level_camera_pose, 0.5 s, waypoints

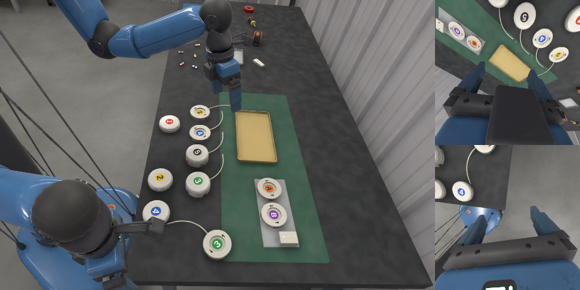R -131 546 169, 14 99 4, 31 0 -95, 94. L 65 489 599, 20 98 -6, -46 15 88, 94. Camera 729, 6 76 65, 100 -8 0
R467636292514599504531500405094 L516622400520598494454515588094

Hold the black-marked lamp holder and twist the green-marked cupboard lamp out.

R468636295516598508535502406087 L516622398521598494446517583085
